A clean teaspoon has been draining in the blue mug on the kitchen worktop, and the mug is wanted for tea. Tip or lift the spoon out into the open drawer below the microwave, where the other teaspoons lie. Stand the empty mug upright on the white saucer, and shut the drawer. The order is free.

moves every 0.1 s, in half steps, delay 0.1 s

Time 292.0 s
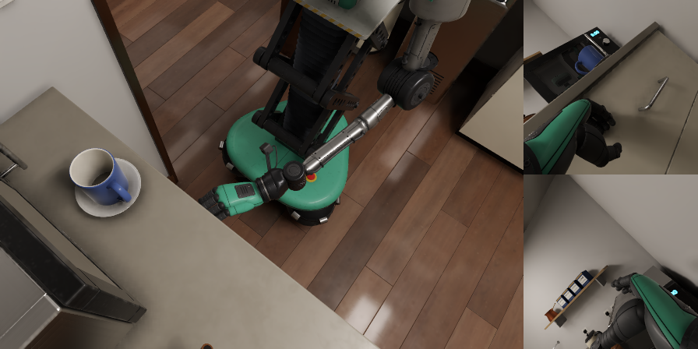C565 R435550379546496411413478455096t515488623i521606624m504606625r487607622l472604602e434629479 L477711324442574468574565516032t514477624i521430626m504430626r489435620l474433609e588668388

L504500496r497489502l494488500
L516500510r497489502l494488500
L532500534r496491501l494490500
L543502556r498497500
L540502556r501504499l502503500
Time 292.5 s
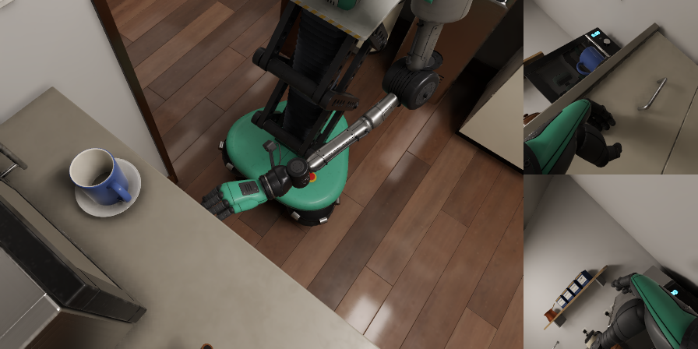C565 R435551377546497411413479455096t515488623i521606624m504606625r487607622l472604602e434629479 L481711328442575468574565517032t514477624i521430626m504430626r485424622l468421609e597668392

L530500541r502506499l504507500
L516500521l504506500
Lr501502500
Ll501501500
hold
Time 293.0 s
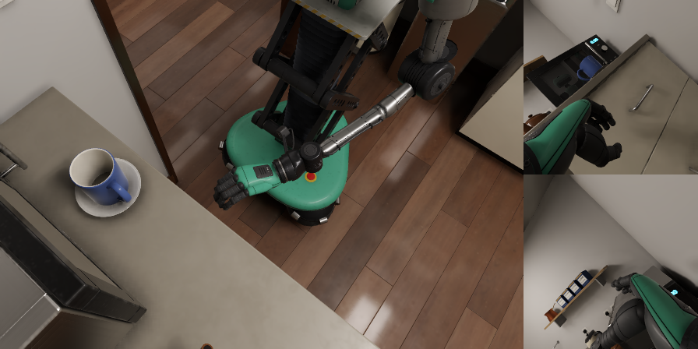C565 R435550378546497411413479455096t515488623i521606624m504606625r487607622l472604602e434629479 L487711336442575468575564517032t514477624i521430626m504430626r487429621l472427609e602668396

Ll500501500
hold
hold
hold
hold
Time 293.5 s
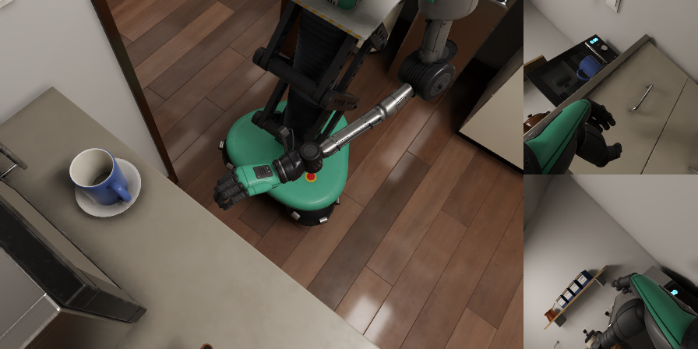C565 R435550378546497411413479455096t515488623i521606624m504606625r487607622l472604602e434629479 L487711336442575469575564517032t514477624i521430626m504430626r488429622l472428609e602668396

hold
hold
hold
hold
hold
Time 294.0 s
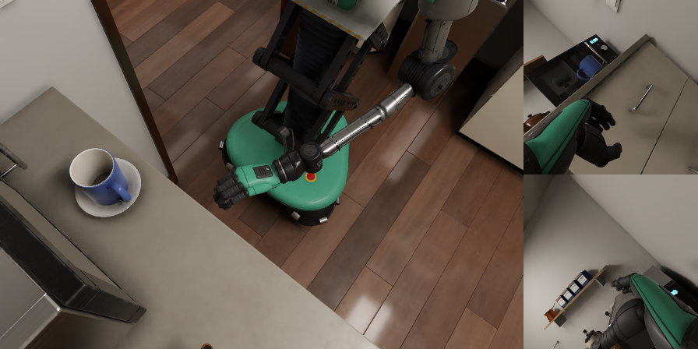C565 R435550378546497411413479455096t515488623i521606624m504606625r487607622l472604602e434629479 L487711336442575469575564517032t514477624i521430626m504430626r488429622l472428609e602668396

done
